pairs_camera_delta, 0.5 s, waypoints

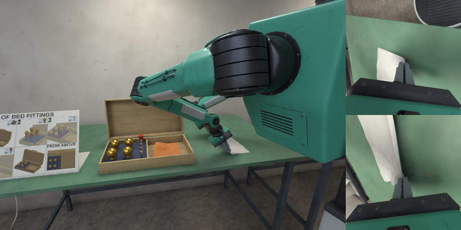R 255 115 1160, 55 76 36, -82 57 3, 3. L 298 188 936, 53 77 35, -83 56 2, 3. Base. Camera 494, -2 -95 -30

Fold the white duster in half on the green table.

R: position x=+0 y=+2 z=+1 rotation rx=+0.2 ry=-0.1 rz=-0.2 grip=+3 | L: position x=+0 y=+1 z=-1 rotation rx=+0.4 ry=+0.1 rz=-0.3 grip=+2 | base forward=+0 left=+0 turn_left=+0.0
